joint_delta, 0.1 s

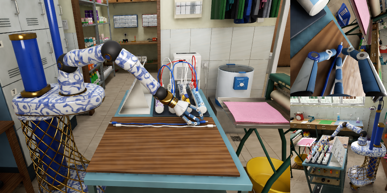R joints 30 70 30 84 19 -28 14, 775 -122 830, 81 -14 -56, 13 -90 42, 19, tips 0 -16 146, 16 9 147, -15 10 146. Torso joints 564. Base. Camera 581 -1065 1345, -8 93 -37, 100 7 -4

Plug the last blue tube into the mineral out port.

R516515518506457477513492t500502501i495497499m503497500 B500500500
